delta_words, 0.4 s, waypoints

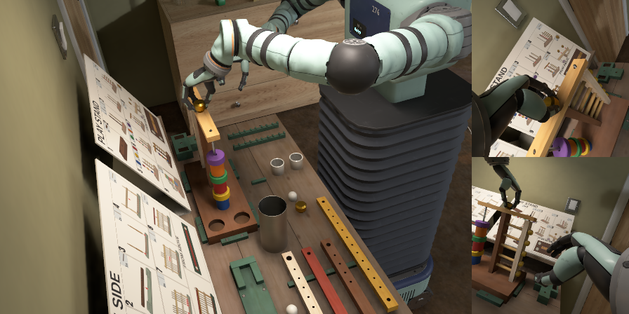R -73 672 1137, -27 71 -65, -85 -50 -19, 46, tips 12 10 105, 18 69 105, 4 68 105. L -135 585 902, 0 100 0, 99 0 -11, 5, tips 14 -32 102, 20 -48 104, 2 -53 105. Base. Camera 882, -6 64 77, 100 9 0

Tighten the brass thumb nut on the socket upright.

R right 0 tipaway 0 close 1t500499500i501499500m499500501 L right 1 tipaway 0 close 5t504472484i496518491m502517491 B500500500
